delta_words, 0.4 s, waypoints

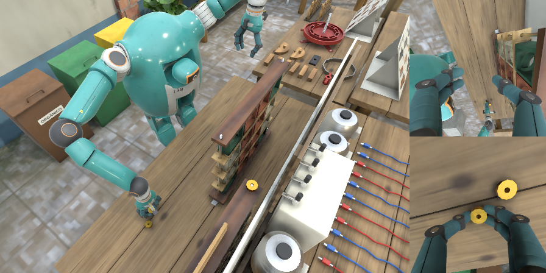R -264 1032 379, 0 100 0, -73 0 -69, 20, tips 0 -19 145, 12 18 146, -12 18 146. L 156 561 867, -8 100 -2, 62 3 -78, 50, tips 0 35 145, 12 -33 146, -12 -33 146. Base. Camera 1049, -2 80 60, 100 3 0

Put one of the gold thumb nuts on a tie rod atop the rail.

R right 2 up 10 away 1 close 16t500520491i500485494m500483494 L right 0 open 1t500500500i500500500m500500500 B500500500
